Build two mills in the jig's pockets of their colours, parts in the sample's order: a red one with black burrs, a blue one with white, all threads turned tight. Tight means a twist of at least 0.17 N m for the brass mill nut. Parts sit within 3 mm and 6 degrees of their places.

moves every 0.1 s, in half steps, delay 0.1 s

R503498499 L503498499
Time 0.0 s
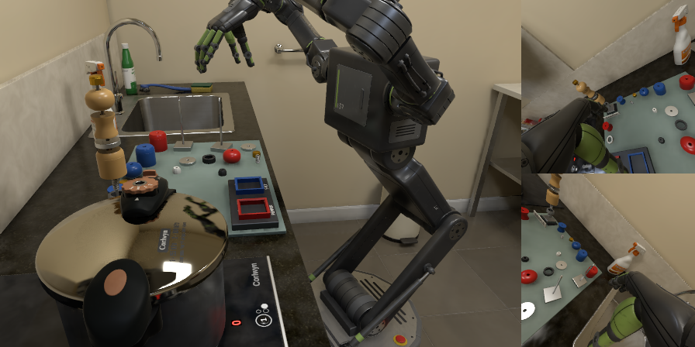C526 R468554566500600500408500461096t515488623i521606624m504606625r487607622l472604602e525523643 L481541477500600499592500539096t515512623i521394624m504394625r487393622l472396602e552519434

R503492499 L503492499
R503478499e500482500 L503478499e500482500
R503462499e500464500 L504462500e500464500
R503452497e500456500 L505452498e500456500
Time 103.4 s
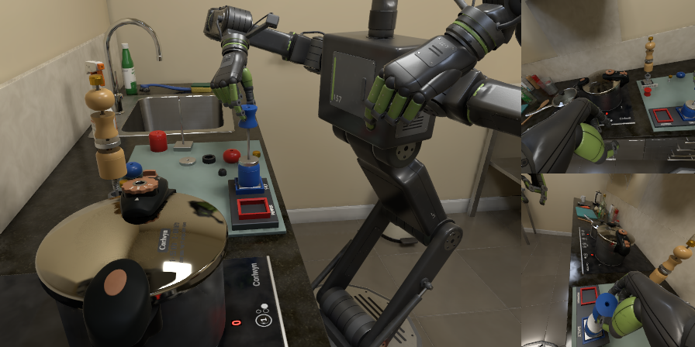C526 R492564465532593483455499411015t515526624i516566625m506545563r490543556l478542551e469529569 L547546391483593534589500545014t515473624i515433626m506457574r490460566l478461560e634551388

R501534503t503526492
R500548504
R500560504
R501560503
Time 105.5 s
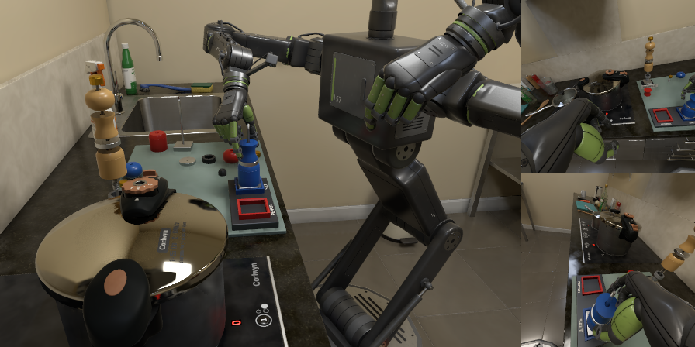C526 R491585465532593483454499411041t515508625i515586626m506543571r490541560l478540555e468539569 L547546391483593534589500545014t515473624i515433626m506457574r490460566l478461560e633551388

R501496503m500500502r500501503
Rr500500502
R497486505l500500501e502488505
R491472509r500499501e504480509
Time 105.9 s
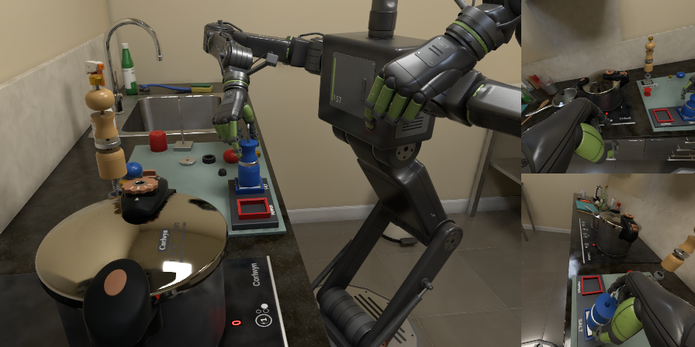C526 R492585465532593483454499411042t515507625i515586626m506543574r490541565l479539559e468539569 L547546391483593534589500545014t515473624i515433626m506457574r490460566l478461560e633551388

R476466512r500499501
R457472518500502500500
R440486525502510501500
R426502529504522502500
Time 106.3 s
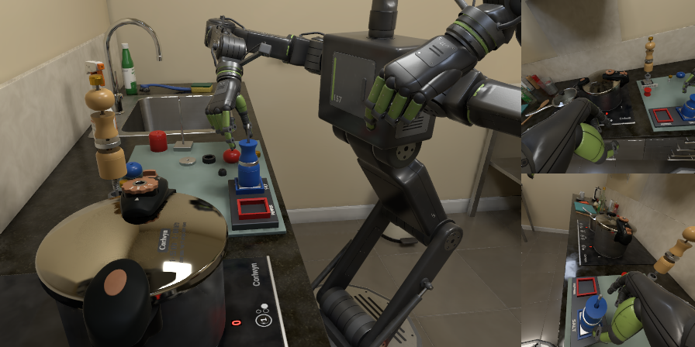C526 R484578468531593482453499412042t515507625i515586626m506543574r490540566l479539560e469536574 L547546391483593534589500545014t515473624i515433626m506457574r490460566l478461560e634551388

R422512529505530503500
R424518528506532505500
R427518527506534505500
R427520527506534505500
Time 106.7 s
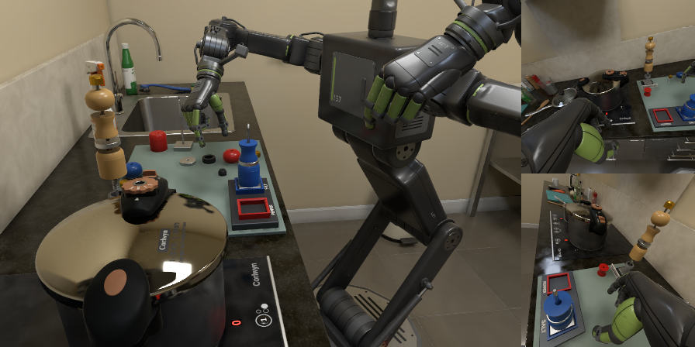C526 R469581473526594480437501422042t515507625i515586626m506543574r490540566l479539560e470537578 L547546391483593534589500545014t515473624i515433626m506457574r490460566l478461560e634551388

R428520526506534505500e502496505
R428520526506534505500
R428518526506534505500
R428520526506534505500
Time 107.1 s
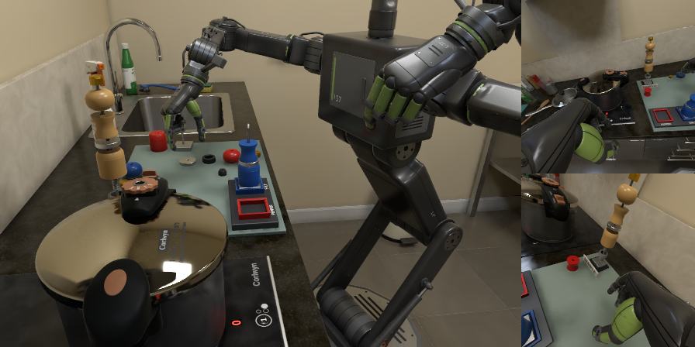C526 R450587479517596479417503444042t515507625i515586626m506543574r490540566l479539560e470538579 L547546391483593534589500545014t515473624i515433626m506457574r490460566l478461560e634551388

R426520525505534507500
R428520526505534507500
R428520526506534505500e495498479
R425520526506534505500
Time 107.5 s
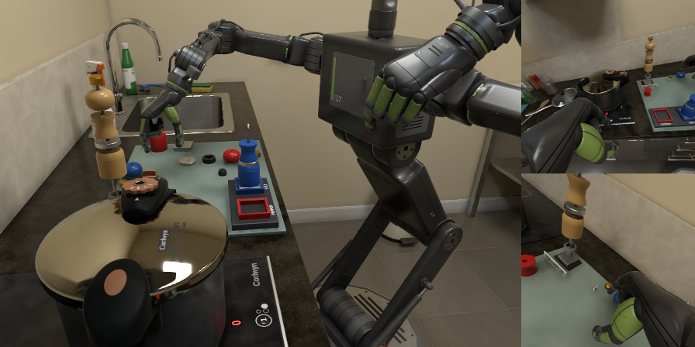C526 R435591484509598480406502465042t515507625i515586626m506543574r490540566l479539560e469539577 L547546391483593534589500545014t515473624i515433626m506457574r490460566l478461560e634551388

R426518525504528505500
R432518523503518504500
R442516520
R461510514500502500500
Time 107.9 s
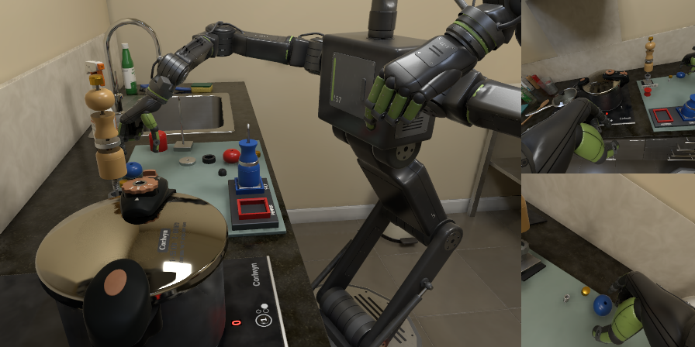C526 R417597489503598483401500486042t515507625i515586626m506543574r490540566l479539560e468541572 L547546391483593534589500545014t515473624i515433626m506457574r490460566l478461560e634551388

R479504509
R493500505
R501498503499500502500
hold
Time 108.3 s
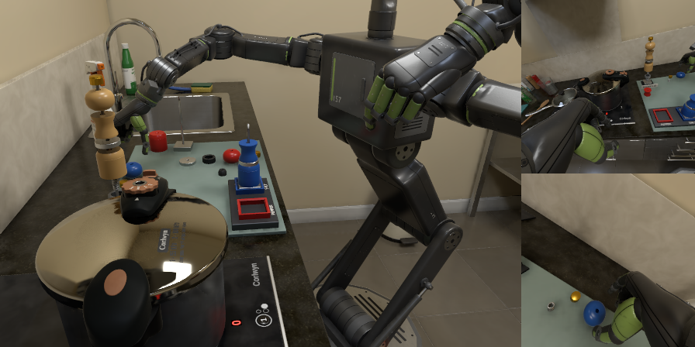C526 R413598491503598483401501486042t515507625i515586626m506543574r490540566l479539560e468542572 L547546391483593534589500545014t515473624i515433626m506457574r490460566l478461560e634552388

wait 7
R502498501
hold
hold
hold
R502514501
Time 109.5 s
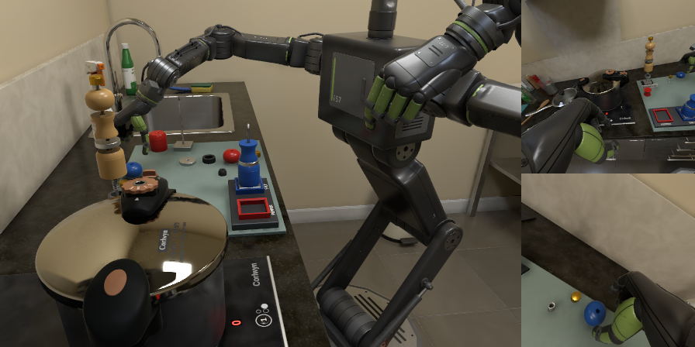C526 R413598491503598483401500486042t515507625i515586626m506543574r490540566l479539560e468542572 L547546391483593534589500545014t515473624i515433626m506457574r490460566l478461560e634552388

R503532499
R504540497
R503540499
R503532499e497512492
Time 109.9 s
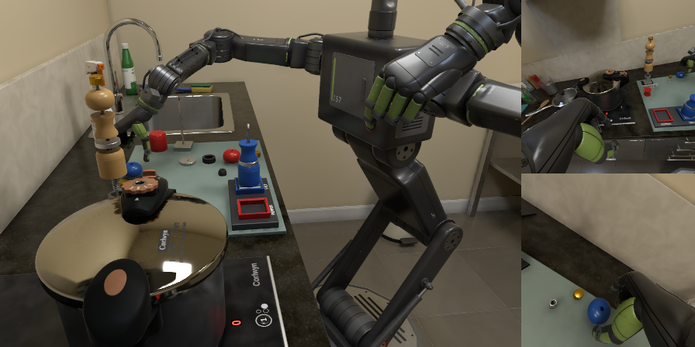C526 R413605490503598483401500486042t515507625i515586626m506543574r490540566l479539560e467546571 L547546391483593534589500545014t515473624i515433626m506457574r490460566l478461560e634552388

R503522499e497506492
R502510501e498504495
Re499502497
hold
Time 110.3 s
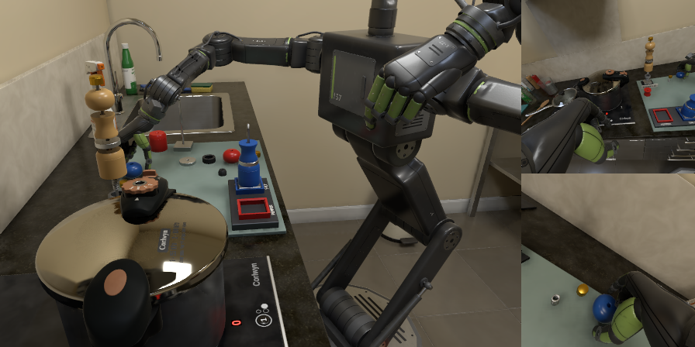C526 R413609489503598483401500486042t515507625i515586626m506543574r490540566l479539560e467546570 L547545391483593534589500545014t515473624i515433626m506457574r490460566l478461560e634551389

hold
hold
Rt500504500i500497500
hold
Ri500497500
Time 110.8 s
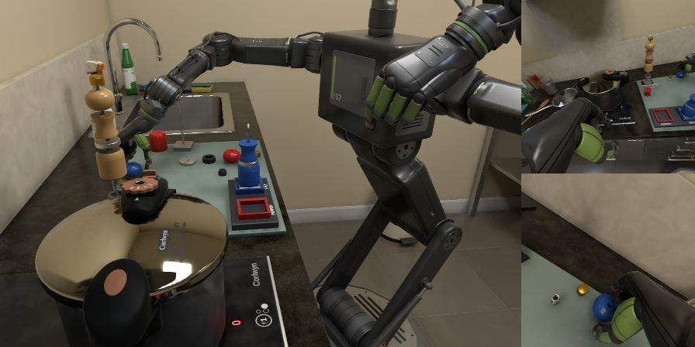C526 R413610489503598483401500486038t515510625i515584626m506543574r490540566l479539560e467547570 L547546391483593534589500545014t515473624i515433626m506457574r490460566l478461560e634551389

Rt500503500i500496500
Rt500503500i500496500
Rt500503500i500496500
Rt500503500i500495500
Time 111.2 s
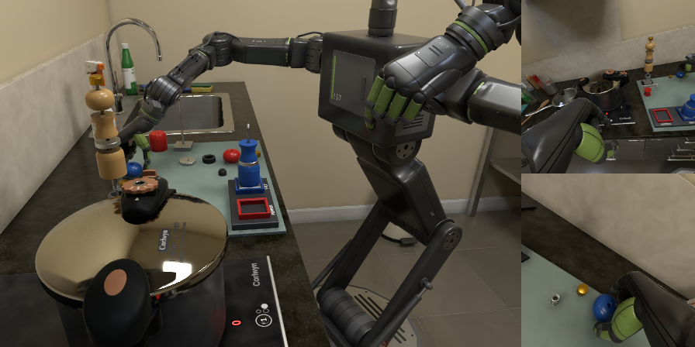C526 R413610489503598483401500486032t515514625i515579626m506543574r490540566l479539560e467547570 L547546391483593534589500545014t515473624i515433626m506457574r490460566l478461560e634551389

Rt500504500i500495500
Rt500504500i500499500
Rt501509499i501490498m500500499r500500499l500500499
Rt501520496i502479495m500500497r500500497l500500497
Rt502528493i504470492l501500497
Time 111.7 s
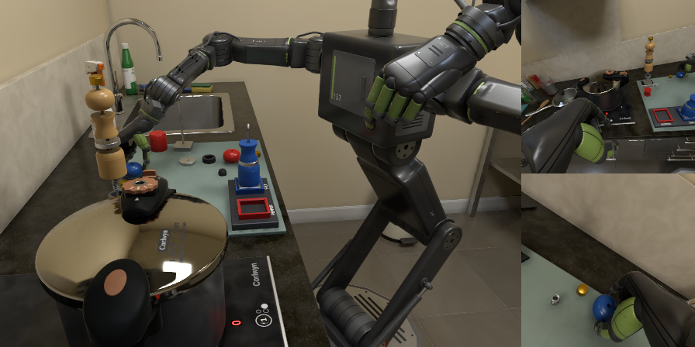C526 R413610489503598483401500486029t515515625i515576625m506543573r490540565l478539559e467547570 L547546391483593534589500545014t515473624i515433626m506457574r490460566l478461560e634551389

R501494503t502528493i504472492m500500497r500500497
R504480502t502529493i504470492m500500497r500500497l501501498
R506460501m500500497l501500498
R524448497500496500500m500500497r500500497l500500498
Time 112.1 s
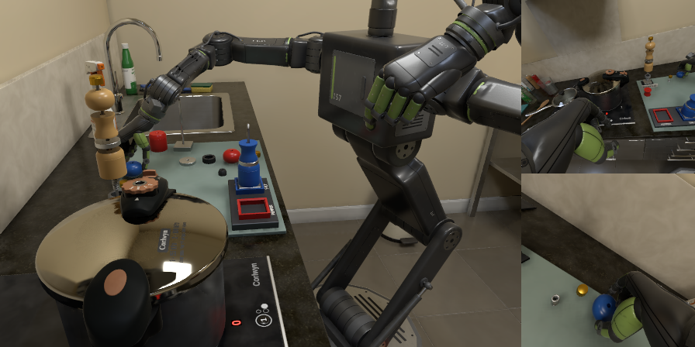C526 R414607489502598483401500486028t515516624i517575625m506543569r490540561l479540556e467545571 L547546391483593534589500545014t515473624i515433626m506457574r490460566l478461560e634551389

R548444491500490500500m500500497l500500498
R566442485500480500500i502471491m500500497r500501497l500500498
R579446483502470501500e507470517
R584450481502466501500m500501498r500501498l500501498
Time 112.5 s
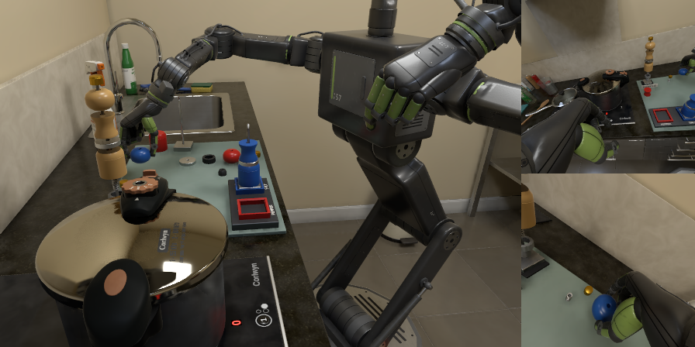C526 R423596487503598483402500478028t515516624i516575626m506544566r490540559l479540553e468541574 L547546391483593534589500545014t515473624i515433626m506457574r490460566l478461560e634551389

R584452481501466498500
R583454480501466498500
R584454481500464500500m500501499r499501499l500501499
R584454481500464500500
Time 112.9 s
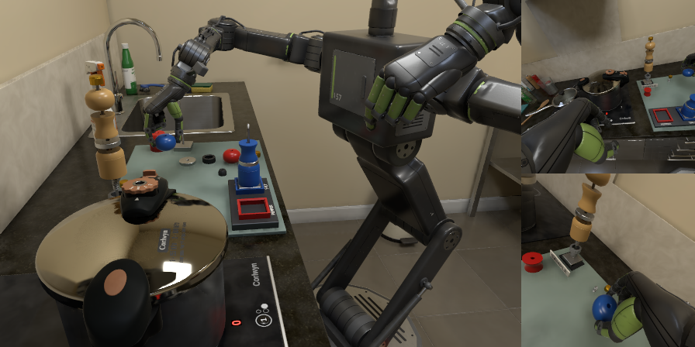C526 R442586482507599485412499453028t515516624i515575625m506544564r490541557l479541552e470536577 L547546391483593534589500545014t515473624i515433626m506457574r490460566l478461560e634551389

R584454481501466498500e505472496
R585452479501464498500
R585454479500464500500
R585454479502466501500
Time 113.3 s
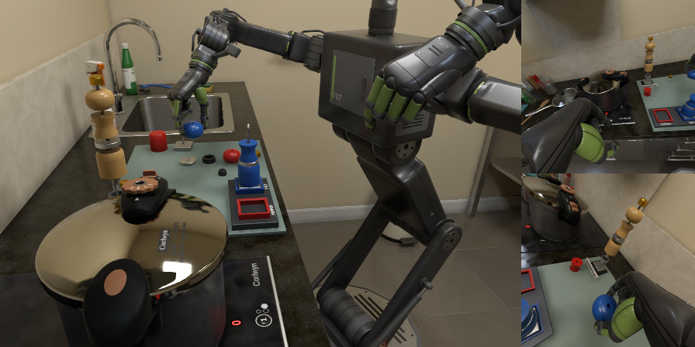C526 R461576477510599488428499431029t515516624i515575625m506545563r490542556l478542551e471530576 L547546391483593534589500545014t515473624i515433626m506457574r490460566l478461560e634551389

R583456480503470499500
R573458482501478498500
R561464487498488499500
R545474492498494499500e507474483
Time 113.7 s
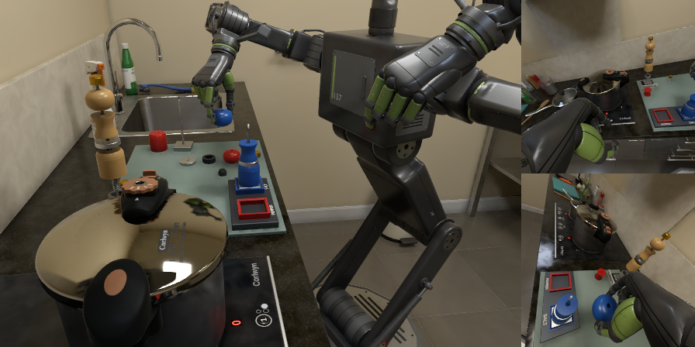C526 R480565471512599492446500416029t515516624i515575625m506545563r490542556l478542551e471524570 L547546391483592534589500545014t515473624i515433626m506457574r490460566l478461560e634551389

R530484495500498500500e505480487
R515490501
hold
hold
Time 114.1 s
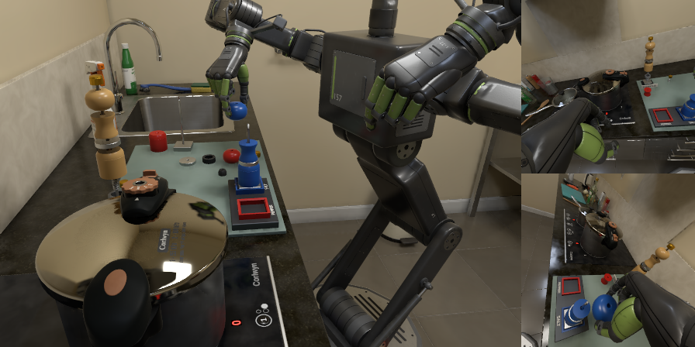C526 R486562470512599492447499415029t515516624i515575625m506545563r490542556l478542551e472521568 L547546391483593534589500545014t515473624i515433626m506457574r490460566l478461560e634551389

R499498502
hold
hold
hold
R514500494
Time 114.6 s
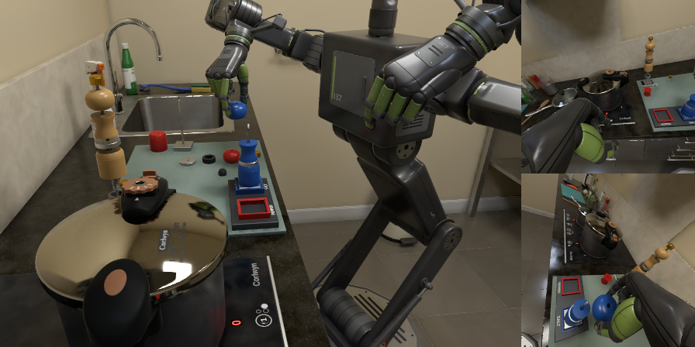C526 R486562470512599492447499415029t515516624i515575625m506545563r490542556l478542551e472521568 L547546391483593534589500545014t515473624i515433626m506457574r490460566l478461560e634551389

R525500486
R526498484
R523498487
R518498491
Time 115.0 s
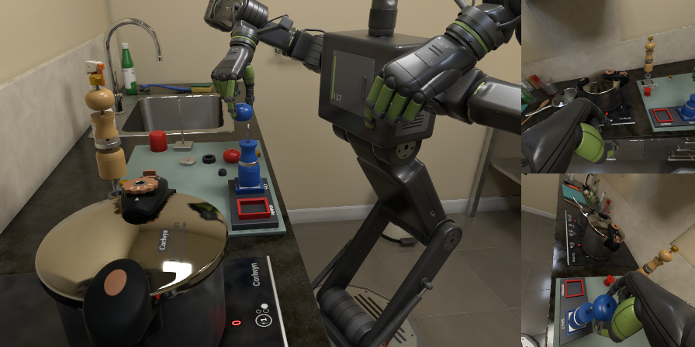C526 R490563467512599492447499415029t515516624i515575625m506545563r490542556l478542551e471520564 L547546391483593534589500545014t515473624i515433626m506457574r490460566l478461560e634551389

R514498494498500499500
R508500497
R504504502
R501508503
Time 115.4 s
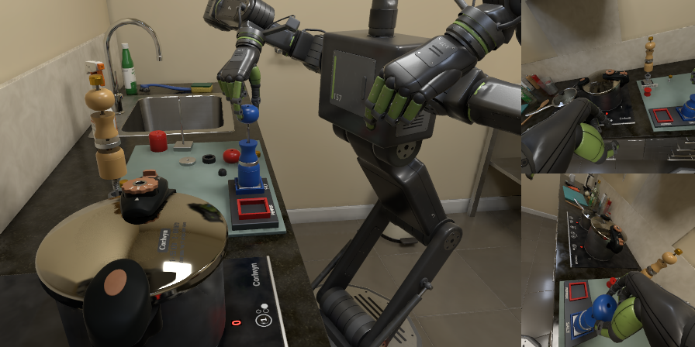C526 R493563464513599491447499415029t515516624i515575625m506545563r490542556l478542551e471520561 L547546391483593534589500545014t515473624i515433626m506457574r490460566l478461560e634551389

R501512503
R503512504
R500514504
R500518504
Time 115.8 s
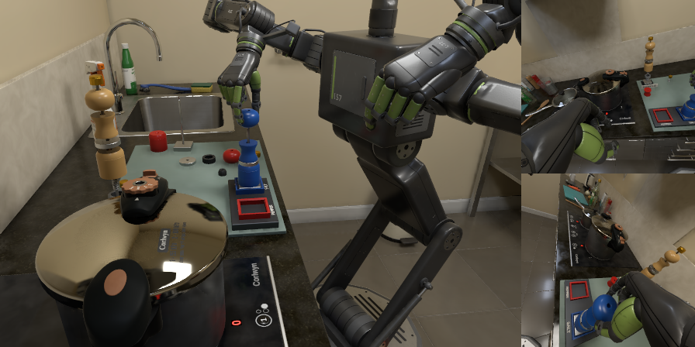C526 R493565464513599491447499415029t515516625i515575625m506545563r490542556l478542551e471521561 L547546391483593534589500545014t515473624i515433626m506457574r490460566l478461560e634551389

R501526503
R501530503e496508498
R501534503
R501526503
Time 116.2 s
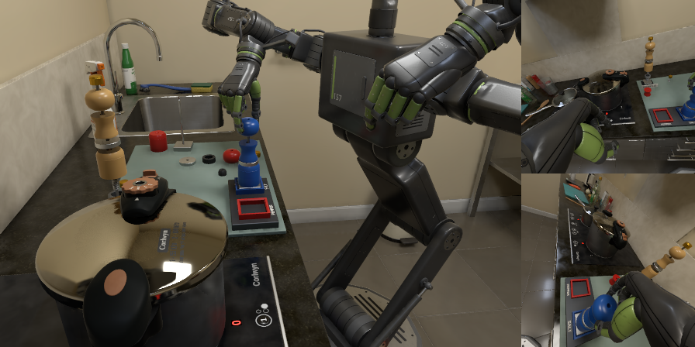C526 R493572465512599491447499415029t515516625i515575625m506545563r490542556l478542551e470524560 L547546391483593534589500545014t515473624i515433626m506457574r490460566l478461560e634551389

R501518503
hold
hold
Rt502523495i502478495r500501500
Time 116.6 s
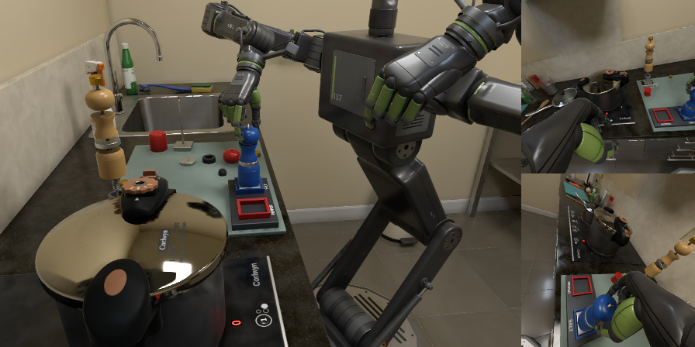C526 R493576464513599491447499415029t515516625i515575625m506545563r490542556l478542551e469525560 L547546391483593534589500545014t515473624i515433626m506457574r490460566l478461560e634551389

Rt501508499i501492499
Rt500499500i500501500r500499500
Rt500497500i501503500r500499500
Rt500495500i500505500
Rt500491500i500510500m500499505r500500503l500499504
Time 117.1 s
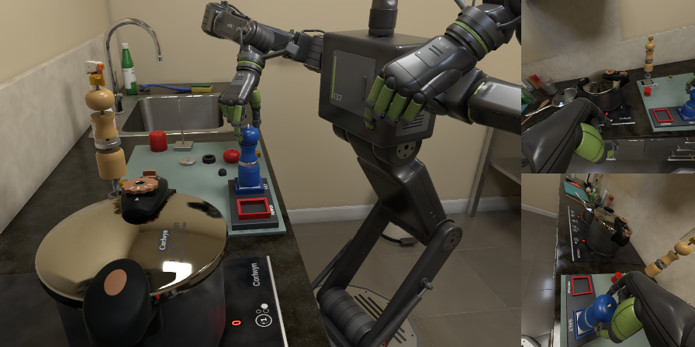C526 R492576464513599491447499415032t516514625i515577625m506545563r490542556l478542551e469525560 L547546391483593534589500545014t515473624i515433626m506457574r490460566l478461560e634551389

Rt500494500i500508500m500500506r500499504l500499503
Ri500504500m500500506r500499507l501498506
Rt499500500m500500505l500500503
R501496503m500499504r500500504l500500503
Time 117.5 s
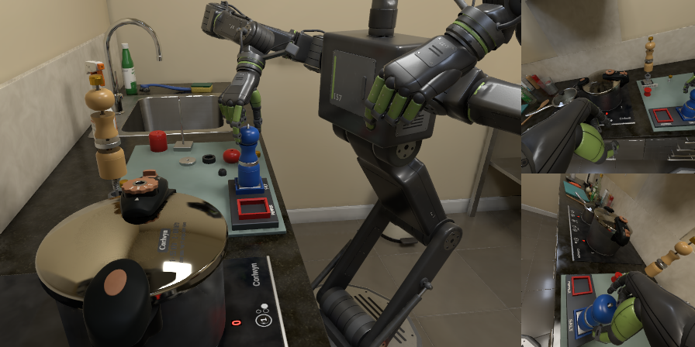C526 R493576464513599491447499415044t516507625i515586626m506545570r490540562l478540556e469525560 L547546391483593534589500545014t515473624i515433626m506457574r490460566l478461560e634551389

R501492503t500501500m500499504r500500502l500500502
R497476505t500501500r500500502
R495462506
R490458506l501500501
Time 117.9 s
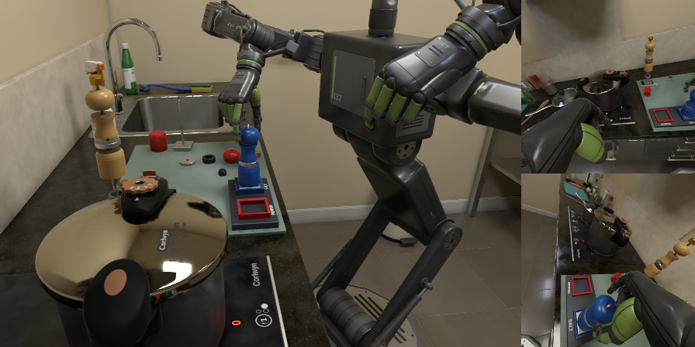C526 R492574465512599491447499415043t515507625i515586626m506544574r490540565l478540558e470524561 L547546391483593534589500545014t515473624i515433626m506457574r490460566l478461560e634551389

R486464506
R478474507l501499501
R473482508
R471488508
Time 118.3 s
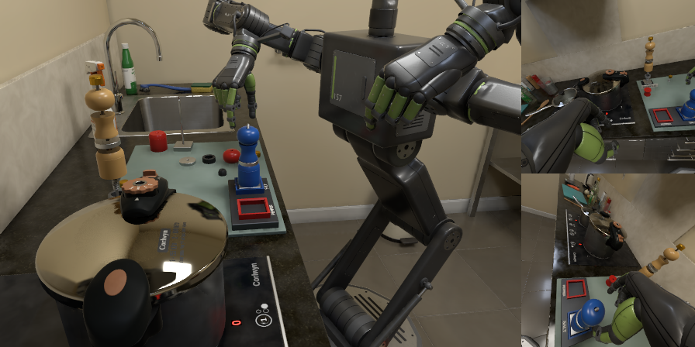C526 R488566466513599491447499415042t515507625i515586626m506544574r490540566l479539560e471522564 L547546391483593534589500545014t515473624i515433626m506457574r490460566l478461560e634551389

R474492507
R487496504
R496498503500500500500
hold
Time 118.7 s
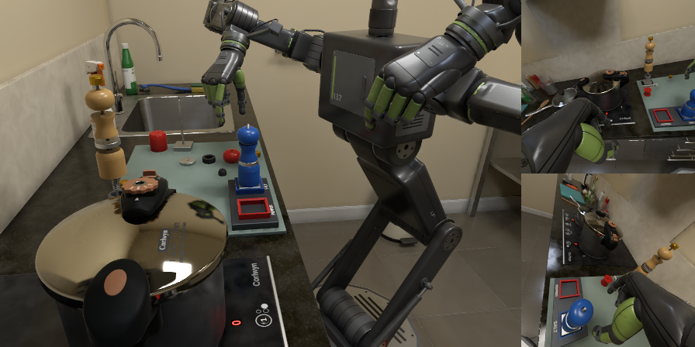C526 R483565466513599491447499415042t515507625i515586626m506544574r490540566l479539560e470523565 L547546391483593534589500545014t515473624i515433626m506457574r490460566l478461560e634551389

hold
hold
Rt500498500i501503500m500500504
Rt500492501i503510501m499502521
Rt500485500i506516500m498523542
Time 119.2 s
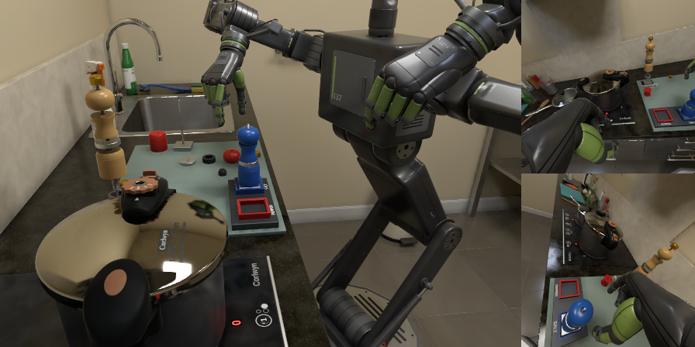C526 R483565466513599491447499415047t515504625i517591626m506543582r490540566l479539560e470523565 L547546391483593534589500545014t515473624i515433626m506457574r490460566l478461560e634551389

Rt500484498i506514498m500555543
Rt500489498i505509498m501552526
Rm502535508
Rm501516500
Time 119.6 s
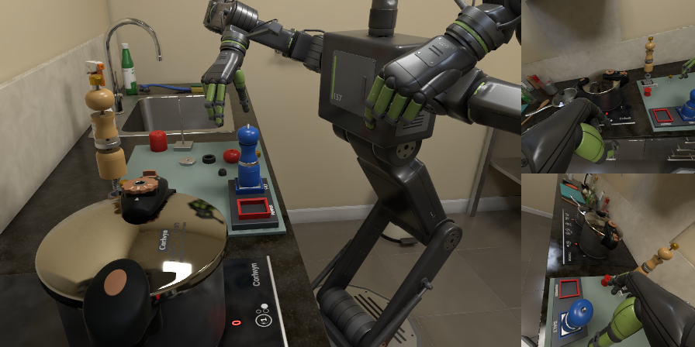C526 R483565466513599491447499415096t515489623i523606624m506595626r490540566l479539560e470523565 L547546391483593534589500545014t515473624i515433626m506457574r490460566l478461560e634551389

hold
Rm500504499
R498500504t500511501i500493501m500493499 Le493506496
R482508504t500517501i500488501m500488500
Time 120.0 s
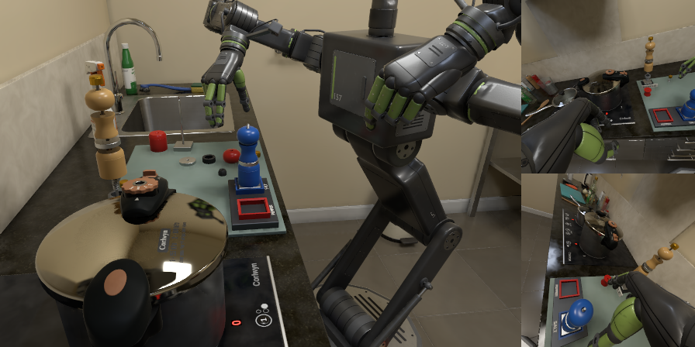C526 R483565466513599491447499415096t515488623i523606624m506605625r490540566l479539560e470523565 L547546391483593534589500545014t515473624i515433626m506457574r490460566l478461560e634551389

R462518507502502501500t500515501i500486501m500487501
R443528509502506501500t500512500i500488500m500487500
R426540511504510502500t500514500i500488500m500488500
R417544511503512504500t500514500i500489500m500488500
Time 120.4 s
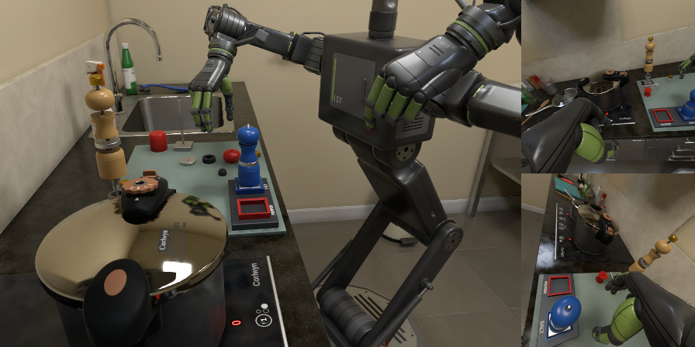C526 R473570467512599492444500417065t515508624i523588626m506588625r490540566l479539560e470527567 L547545391482592534589500545014t515473624i515433626m506457574r490460566l478461560e633552388

R416544510503514506500t500511500i500489500m500488500
R416544510503516506500t500502500i500489500m500489500e496516495
R416544510503516506500t500502500i500495500m500495500
R416542510503516506500t500499500i500499500m500499500
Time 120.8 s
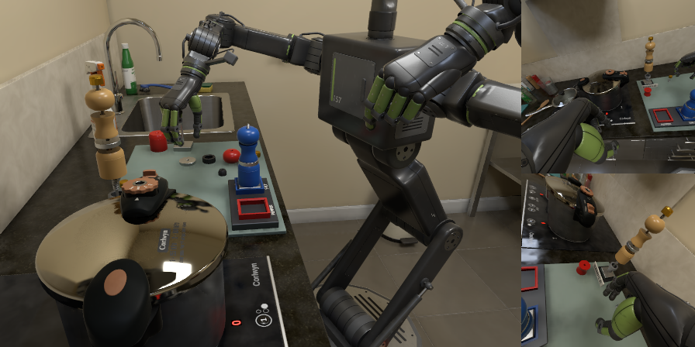C526 R451582470507600495434501425039t515519624i523573626m506573625r490540566l479539560e468534567 L547546391483593534589500545014t515473624i515433626m506457574r490460566l478461560e633552388

R416544510505516507500t500507499i500497499m500497499r500500499l500500499
R416544510505514507500t500500499i500499500m500499500r500499500l500501500
R417544508503514506500t500506499i500496499m500496499r500500499l500500499
R416544510503516506500t500500501i500501500m501500500r500500501l500500501e495520475
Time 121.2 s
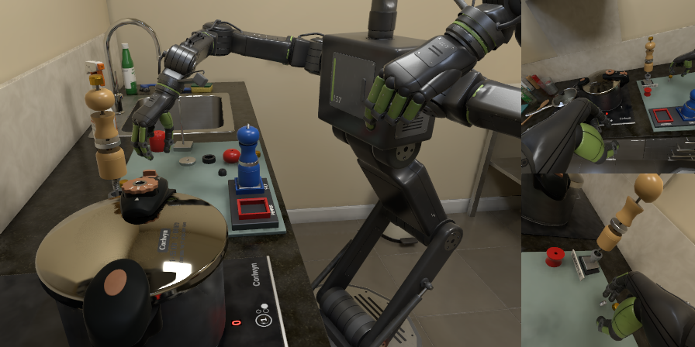C526 R432592472503600498426501433034t515522624i523572625m506571625r490540566l479539559e467540563 L547546391483593534589500545014t515473624i515433626m506457574r490460566l478461560e633552388

R420540510503512506500t500506500i500498500m500498500r500501499l500500499e496518473
R427536509503508504500t500498501i500501501m500502501r500500501l500500501e498518474
R443528506
R461518506499502502500
